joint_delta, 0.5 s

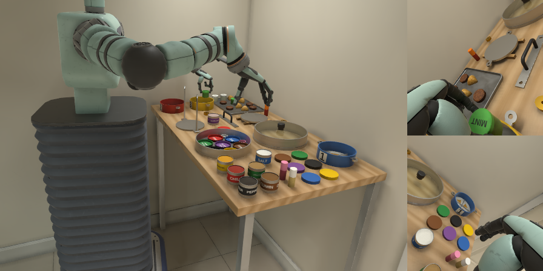R joints 44 80 -33 119 87 -85 75, 474 -314 247, 0 0 -100, 100 0 0, 81, tips 13 -10 103, 18 89 104, 3 90 105. L joints 15 30 16 101 72 -100 20, 478 383 102, 0 -9 -100, -98 18 -1, 21, tips 13 -15 104, 12 -61 105, 5 -37 56. Torso joints 325. Base. Camera 161 -1158 503, 18 91 -38, 98 -19 3

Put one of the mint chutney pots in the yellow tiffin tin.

R501499499499500499500500 L442500524527500517493484t500495499i500505500m500500500 B500500500
